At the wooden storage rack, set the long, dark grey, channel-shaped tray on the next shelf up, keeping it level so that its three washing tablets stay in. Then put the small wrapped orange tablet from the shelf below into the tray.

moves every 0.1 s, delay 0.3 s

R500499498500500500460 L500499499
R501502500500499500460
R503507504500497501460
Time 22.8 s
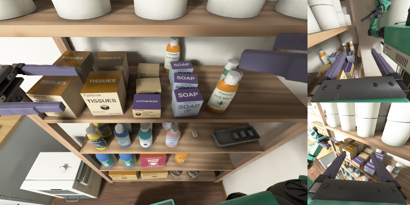C549 R530525288440529575579508560079e606562266 L460549299599507508508508401080e405597244

R506515509499493502474
R510523515498489502500
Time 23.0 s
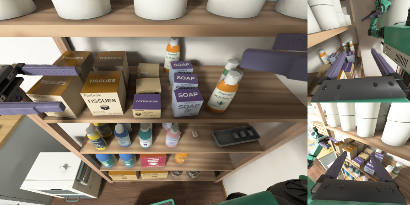C549 R530525288440529575579508561059e606562266 L460549299599507508508507401080e405597244

R513529520498486502500
R514534523498484503500e462566501 L501500499
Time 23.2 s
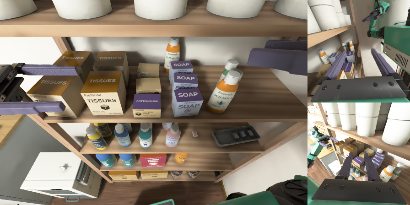C549 R531527289437528572577509563020e605565269 L460549299599507508508507401080e405597245

R514537523497483503500e468560478
R516537521497484503500e478544465
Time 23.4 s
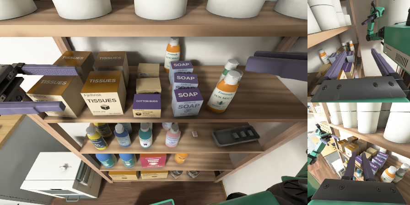C549 R534533293430528565570511570017e600577274 L460549299599507508508507401080e405597245

R517538518498484503500e488529461
R518538516498483503500e498516463
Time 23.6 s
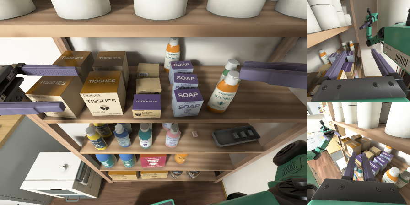C549 R537540298421527555560515579017e591592275 L460549299599507508508507401080e404597243

R520538514498487505500e502508463
R522539512499493507500e500507461
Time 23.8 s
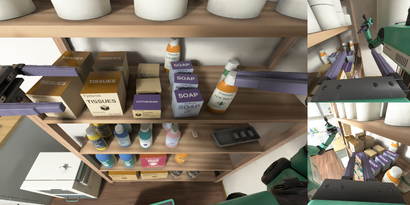C549 R540549303414526544549518586017e586603267 L460549298599507508508507401080e405597243

R524540507500500510500e493509458
R526540502500506512500e485510456
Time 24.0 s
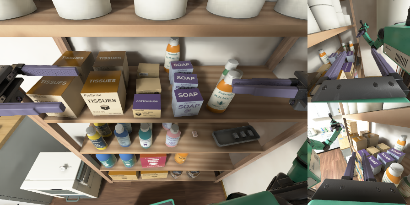C549 R544557307408523532537520591017e584607260 L460549298599507508508507401080e405597244

R528540497500509513500e478510460
R528540494500510514500e479506465
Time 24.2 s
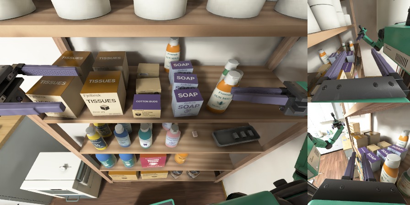C549 R549566310406517528531524592017e584608251 L460549298599507508508507401080e404597244

R528540493500510514500e482503471
R529540494500509513500
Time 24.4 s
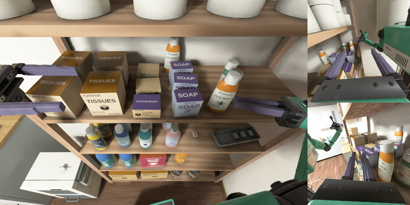C549 R555576310406507533534527590017e581611241 L460549298599507508508507401080e404597244

R530541494500509513500e489501488
R530541494500509514500e494499491
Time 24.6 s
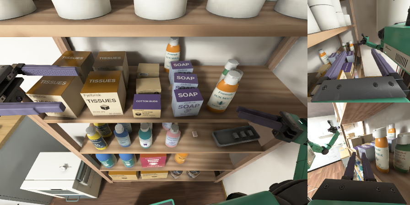C549 R562585309409496541538531587017e576612233 L460549299599507508508507401080e405597244

R531540495500509514500e497501500
R531539497500509514500e503501506
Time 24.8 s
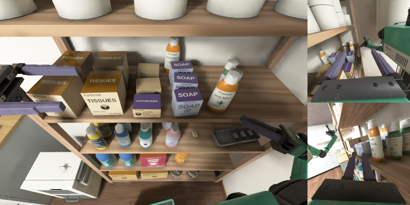C549 R569594308413487547540535585017e572613229 L460549299599507508508507401080e405597244

R530536502499511512500e507500507
R528531507497512508500
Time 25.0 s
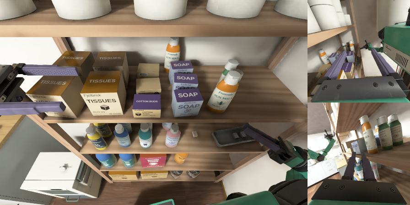C549 R575603307418477553542540582017e570613227 L460549299599507508508507401080e405597244

R524526510494514505500
R521523511492515502500
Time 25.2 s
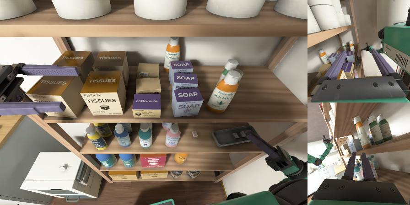C549 R582612306425468559543544579017e571613228 L460549299599507508508507401080e404597244

R520521511491516500500
R521520511491516500500
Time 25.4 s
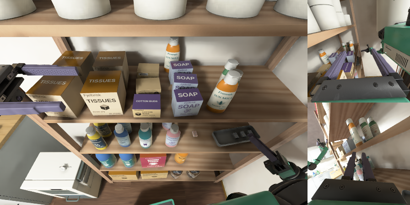C549 R588618308433466566548549573017e572613230 L460549299599507508508507401080e404597244

R522519513492516501500
R522519515492517501500
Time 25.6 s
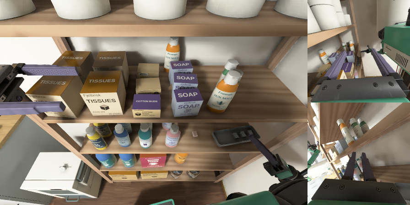C549 R593623311442470576555554564017e571614231 L460549299599507508508507401080e404597244

R522519515491517501500
R522519515491516501500
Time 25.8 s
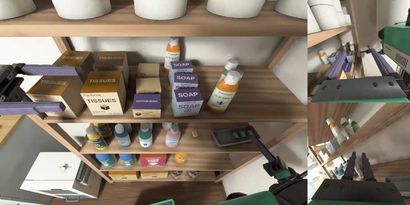C549 R598628314452475584562558553017e570614230 L460549299599507508508507401080e405597244

R522519515492516500500
R522519514492516500500
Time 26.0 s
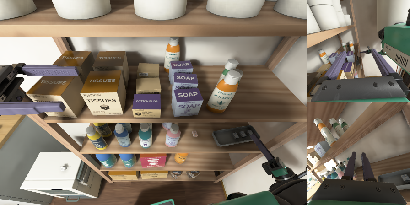C549 R603632318463480591568561541017e568615231 L460549299599507508508507401080e404597244

R522519514491516501500
R523519514491517501500
